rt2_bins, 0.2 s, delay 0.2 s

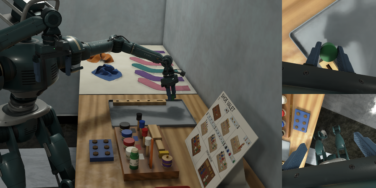R 396 -117 399, 0 0 -100, -10 -100 0, 110. L 334 707 61, 26 3 -97, 10 -99 -1, 35. Base. Camera 1449 -822 859, -61 69 -39, 73 68 5

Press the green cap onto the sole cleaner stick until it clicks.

0 128 128 128 128 128 128 0 143 97 142 128 128 128 255 128 128 128
